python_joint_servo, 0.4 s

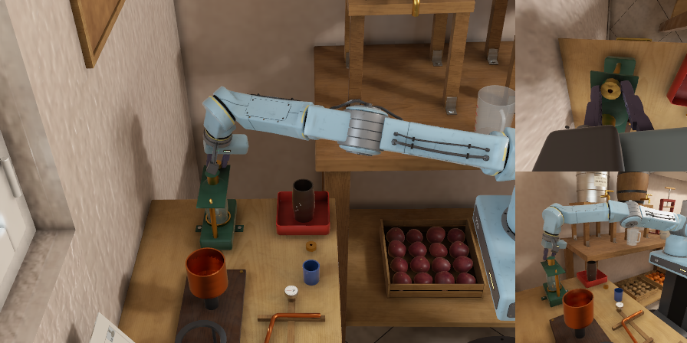R joints 0 77 -53 29 26 78 32, 824 -165 172, 27 -17 -95, -94 -26 -22, 26. Torso joints 582. Camera 544 1181 1224, 10 -78 -62, -100 -7 -6
arm.servo_j([0.004, 1.348, -0.922, 0.506, 0.449, 1.367, 0.554])
arm.gripper.move(0.026)
torso.move(0.582)

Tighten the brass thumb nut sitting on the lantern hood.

arm.servo_j([0.065, 1.340, -0.905, 0.528, 0.646, 1.401, 1.286])
arm.gripper.move(0.015)
